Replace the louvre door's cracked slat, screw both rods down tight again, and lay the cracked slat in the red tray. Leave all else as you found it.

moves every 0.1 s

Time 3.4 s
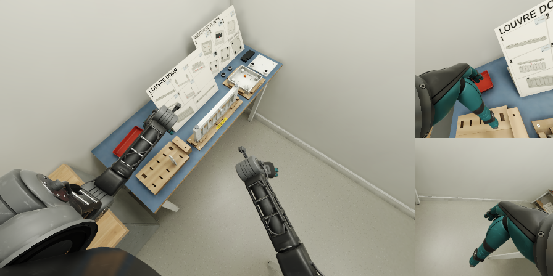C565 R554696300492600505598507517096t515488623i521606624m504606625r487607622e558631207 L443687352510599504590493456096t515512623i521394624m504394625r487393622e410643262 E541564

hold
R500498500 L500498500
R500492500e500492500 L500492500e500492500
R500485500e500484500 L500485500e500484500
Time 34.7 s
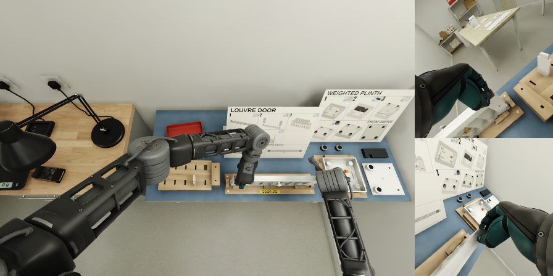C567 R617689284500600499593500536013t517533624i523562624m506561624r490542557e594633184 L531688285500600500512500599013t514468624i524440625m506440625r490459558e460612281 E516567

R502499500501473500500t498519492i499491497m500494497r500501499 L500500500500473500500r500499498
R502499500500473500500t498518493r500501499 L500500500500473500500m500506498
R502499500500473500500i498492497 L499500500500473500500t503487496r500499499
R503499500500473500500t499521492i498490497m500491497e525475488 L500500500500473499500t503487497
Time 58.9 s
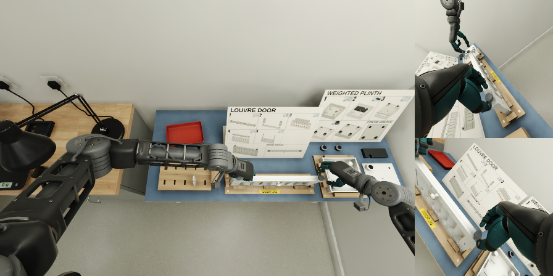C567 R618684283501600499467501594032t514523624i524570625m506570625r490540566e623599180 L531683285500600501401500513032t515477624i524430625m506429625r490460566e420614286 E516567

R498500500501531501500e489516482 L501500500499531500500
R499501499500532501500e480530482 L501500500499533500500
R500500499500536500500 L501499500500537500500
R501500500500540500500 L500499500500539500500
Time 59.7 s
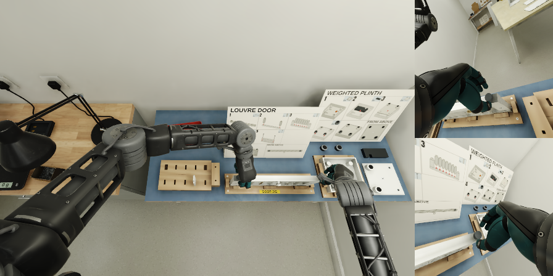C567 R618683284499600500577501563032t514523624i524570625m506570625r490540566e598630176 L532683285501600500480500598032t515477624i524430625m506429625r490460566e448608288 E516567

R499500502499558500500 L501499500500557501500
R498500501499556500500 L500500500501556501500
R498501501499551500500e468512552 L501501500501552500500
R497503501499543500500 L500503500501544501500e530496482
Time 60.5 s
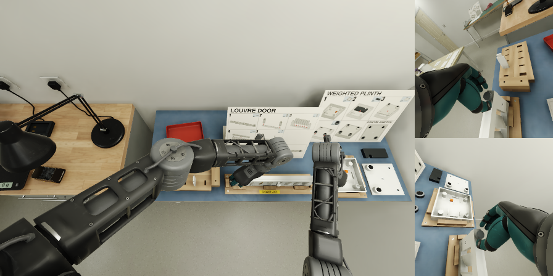C567 R618686284500600500585500447032t514523624i524570625m506570625r490540566e574640209 L532686285500600499585500552032t515477624i524430625m506429625r490460566e476605276 E516567

R500509500 L500509499
hold
hold
hold
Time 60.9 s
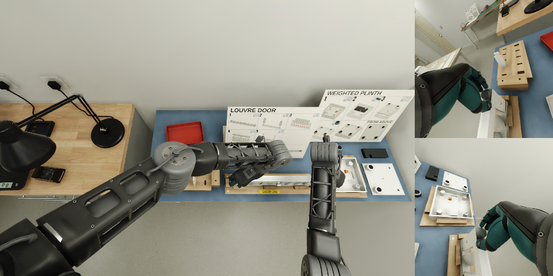C567 R618688284500600500584500446032t514523624i524570625m506570625r490540566e573640210 L532688284500600500586500550032t515477624i524430625m506429625r490460566e477606275 E516567

Rt501504500i500495500m500495500 Lt500496500i500503500m500504500
R500500500500499500500t501510500 L500500501500499501500t500497500m500502500
R500500500500498500500i500494500m500495500 L500500500500498501500t501488498i499505500m500505499r500500499
R500500499500497500500t500504500i500494500m500495500 L500500499500498500500t500497500i500503500m500504500r500500501
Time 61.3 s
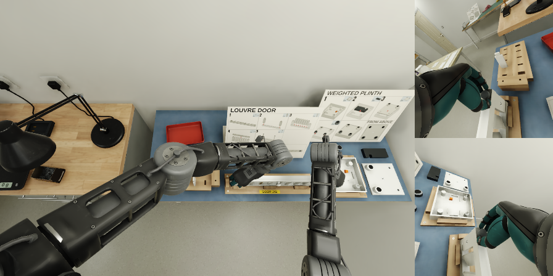C567 R618688284500600500585500448020t515530624i524564626m506565625r490540566e573640209 L532688284500600500585501552021t515470623i524434625m506433624r490460565e478606274 E516567

R500500499500496500500t500499500i500498500m500498500 L500500500500497500500t500498501i500503501
R500500499500494500500t501509497i499496498m500496498r500500499 L500500500500493500500t500505501i500503500m500503501r500500501
R500500499500486500500t502520493i499492496m500493496r500500497 L500500500500485500500i500504500m500504500
R500500499500478500500t501514496i499495498m500495498 L499501501500478500500t501488496i499506498m500505498r500500499
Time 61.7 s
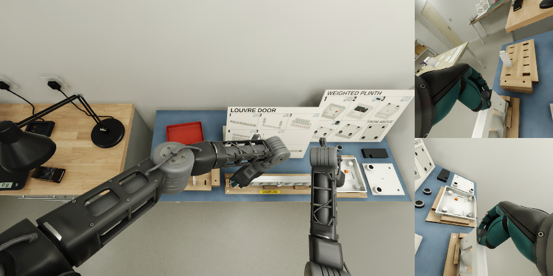C567 R618688284500600500592500462015t516532623i524562624m506562624r490540564e575641205 L531688285500600500576501565021t515473624i524438625m506437625r490460566e476606275 E516567

R501500499500474500500t501518494i499492497m500493497r500500497 L499500501500474500500t503469489i498513495m500512494r500500497
R501499499500473500500t501523491i498489496m500491496r500500497 L500500501500473500500t505457479i497519492m499518490
R501499500500473500500t501526489i498487495m499489495e519495472 L500500500500473500500t505465483i497516493m499518491r500500497
R501500500500473500500t502529487i498485495m499488494r500500497 L500500500500473500500t506465482i497517493m499520490r500500497
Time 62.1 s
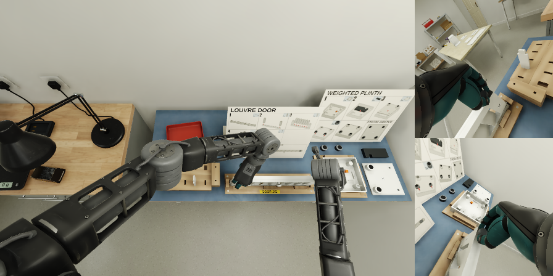C567 R618689284500600500600500501013t517533623i523562624m506561624r490540561e581640194 L531688285500600500544501590012t515466623i523441624m506437625r490460563e470609278 E516567

R501499500501473500500t502532485i498484494m499486493r500501497 L500499500500474500500t504471487i498513495m499517492r500500497
R502499500501473500500i497483494 L501499500500474500500t503478491i499510497m499514494r500500497
R502499500500473500500t501530486i497484494m500487494r500501498 L501500499500473499500t502483494i499506498m499509496r500500497e473508509
R502499500500473500500t501528487i497485494m501489495r500501498 L501500500500473499500t502487495i498505498m500507497
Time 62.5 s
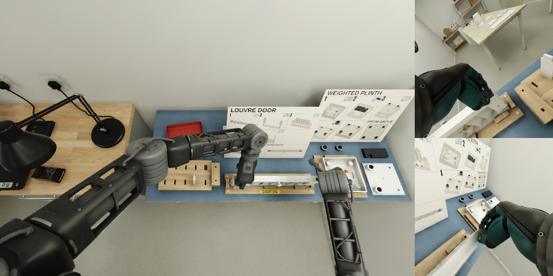C567 R617689284500600499592500540012t517534623i524562625m505560623r490541558e589636183 L531688285500600500506500600013t515466623i524440624m506437625r490460559e459613281 E516567

R502499500501473500500t500525489i498486495m501490496 L501500500500473500500t501489496i498504498r500499497
R502499500501473500500t500523490i498487495m500491496r500501499 L501500499500474500500t501490497
R502499500500473500500t499522491i498488496m500492496r500501499e526479485 L501499500500474500500t501487496i499506498m500509497
R502499500500473500500t499520492i497489496r500501499 L501499500500473499500t501482494i499508498m500510496r500499499
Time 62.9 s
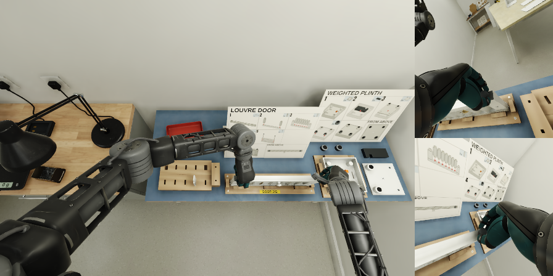C567 R617689283500600499569500573013t516534623i525562625m506561624r490542556e598629176 L531688285499600500467500594014t516467623i523440624m506437624r490459557e447617282 E516567

R502499500500473500500t499519493m500492497 L501500500500473499500t501480493m500511496
R502499500500473500500i498490497m500492497 L501500500500473500500t501478492i499509497m500511495r499498499
R502499501500473500500 L502500500500474500500t501481493i499507497m500510495
R501500501501473500500i498489496 L502500500500474500500t501482494m499509496e476504498
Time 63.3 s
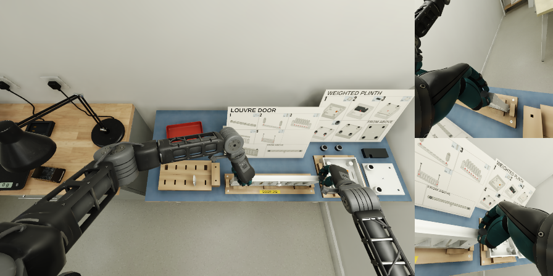C567 R617689283501600499535500594014t516533623i524562625m506562624r490543556e609619173 L531688285500600500433500574013t516467624i524441624m507438624r489457555e436621281 E516567

R501500501501473500500 L501500500500473499500i498506498
R501500500500473501500t500517494i498491497m500493497 L501499500500473499500t501479492i498507498m499510496
R501499500500474501500t499513496i499493498m500495498 L502499500500473500500t502477491i498508497m500511495
R501500500500474500500m500494498 L502500500500474500500t502476490i499509497m500512495
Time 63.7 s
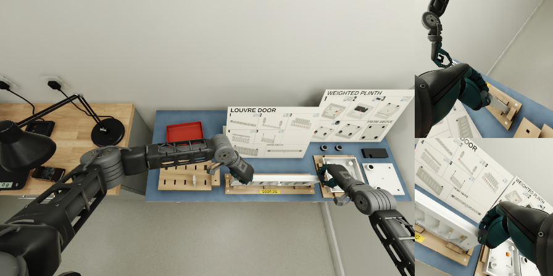C567 R617689283500600500496500600014t515533623i524562625m506562624r490543556e619607176 L531688284500600500409500541013t516467624i523441624m506438624r489456555e426623279 E516567

R501500500500473499500t500514495 L501500500500474500500
R501500500499473500500m500493497 L501499500501473500500t501477491m500511495
R501500500499473500500t501515495i498492497 L501500500501473500500
R501500500500473500500t501519493i498490496m499491496 L501500500500473500500t500482493i498506498m500510496
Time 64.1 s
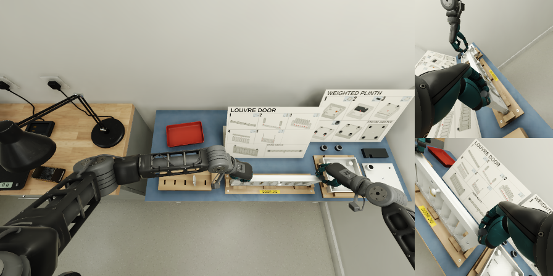C567 R618689283500600499457501590014t515533623i524562625m506562624r490543556e621604181 L531688284500600500400500503013t516467623i524441624m507438624r489456555e420627274 E516567

R500500500500473500500t502523491i498488496m499489495 L501500500500473500500t501481493m499510496
R500500501500473500500t502527488i497486495m499487494 L501500501500473500500
R499499501500473500500t502524490i497487495m500489495 L501500501500473500500t500488496i500503499m499507497
R499499501500473500500t501517494i498490497m501492497 L501500500501473500500t500486496i500504499
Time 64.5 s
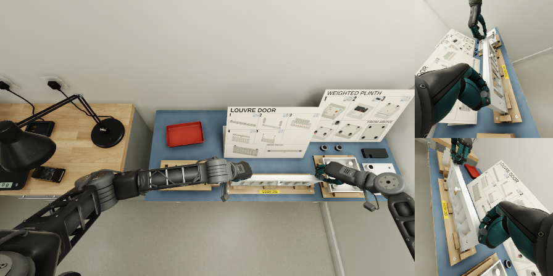C567 R618689283500600500425500566013t514534623i523562625m505562624r490543556e619609188 L532688285500600499407500463013t515468624i523440624m506438625r489456555e419634264 E516567

R499500500500473500500t502518493i499489496m501491496 L500500500501474501500t500487496
R499500500500473500500t502521492i498488496m500490496 L500500501500474501500t501484494i499505498m500508496
R499500501499473499500t502523491m500489495 L500500501500473500500t501486495i499503499m500507497
R498500500499473499500t503524490i498488496 L500500500501473500500t501487496
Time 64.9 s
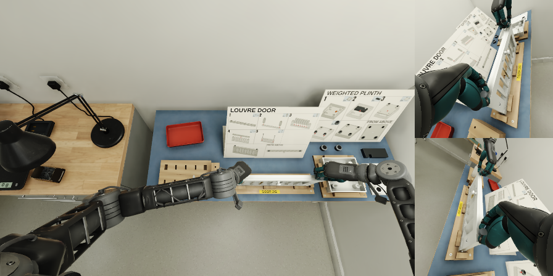C567 R618689284500600500405500532013t514533623i523562625m506562624r490543556e616611199 L532688285501600499429500430013t515467623i524441624m506437624r489456555e423640252 E516567

R498500500499473499500t503523491 L500500500501473501500t501485495i499504499m500508497
R499500500500473500500 L500500500501473501500t502481493i499506498m500510496e520507480
R499500500500473500500 L500500501501474500500t502478491i499508497m500511495
R499500500499473499500t502521492i498490496m499491496 L500500501500474500500t503476490m499513494
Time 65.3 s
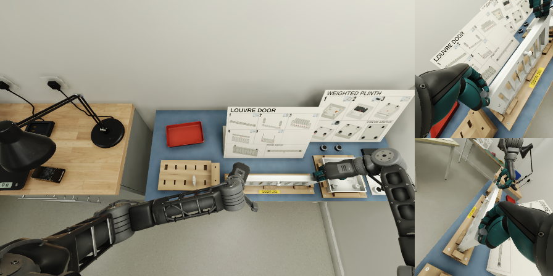C567 R618689284499600501400499492013t515533623i524561625m506561624r490543556e613611211 L532688285501600500461500408013t515467623i524441624m507437624r489456555e431644243 E516567

R499500500499473499500 L500500501500473501500t502479492i499506497m499511495
R499500500499473499500 L500500501500473501500t502478491i498507497m499512495
R499500500500473499500 L499500501500474501500t501485495i499504499m500508497e525499491
R499500500500473499500 L499500501500474501500t502482494i499505499m500509496e522496503
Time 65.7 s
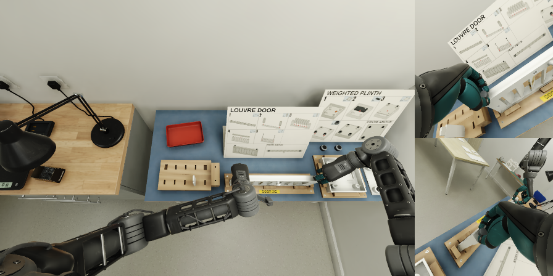C567 R618689284500600501411500454013t515533623i524561624m505561624r490543556e610610221 L532688285500600500501500400013t515467623i524441624m506437624r489456555e441644236 E516567

R499500500500473499500 L499500501501473501500t502483494e521494511
R499500500499473499500 L499500501501473500500t502481493m500510496e521493513
R499501499499473499500 L499501500500474500500t502479492i498507497m500511495e521492513
R500501499500475499500 L498500500499476501500e520492512
